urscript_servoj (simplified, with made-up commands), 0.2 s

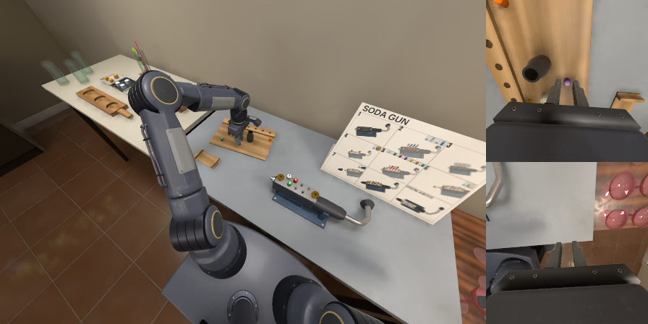R joints -11 -15 -33 108 -27 78 -17, 267 -420 182, 0 0 -100, -1 -100 0, 20. L joints 34 33 28 90 -39 63 -79, 486 350 35, -1 0 -100, -100 -3 1, 22. Torso joints 496. Base. Head 33 54. Camera 33 39 620, 49 31 -81, 54 -84 0
right: servoj([-0.1993, -0.2665, -0.5745, 1.8840, -0.4794, 1.3688, -0.2914])
right: rq_move(208)
left: servoj([0.5909, 0.5698, 0.4934, 1.5682, -0.6879, 1.1083, -1.3830])
left: rq_move(203)
set_torso([0.496])
set_base([0.000, 0.000, 0.0000])
set_head([0.5674, 0.9484])

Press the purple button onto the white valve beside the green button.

left: servoj([0.5932, 0.5779, 0.4873, 1.5770, -0.6949, 1.0898, -1.3788])
set_base([0.000, 0.000, -0.0003])
